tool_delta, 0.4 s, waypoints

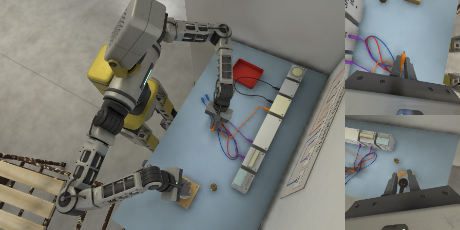R -89 1005 137, 45 89 -5, -12 1 -99, 27. L 29 1165 437, -25 88 -40, -86 -1 51, 11. Base. Camera 1274, -13 91 40, 99 14 0

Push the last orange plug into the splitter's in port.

R500500500 L463462479525500454489 B500500500
